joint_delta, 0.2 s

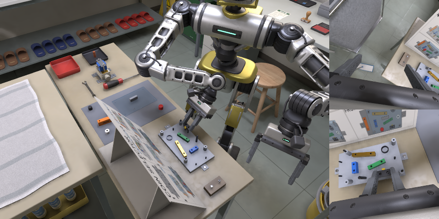R joints 71 8 -93 108 -140 112 121, 407 -12 50, 53 -27 -81, -45 -89 0, 31. L joints 69 55 -52 97 -114 87 28, 551 299 181, 47 -5 -88, -11 -99 0, 110. Torso joints 365. Base. Camera 1008 202 803, -61 -33 -73, -47 88 0

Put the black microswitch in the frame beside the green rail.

R505502485498505483508471 B500500500
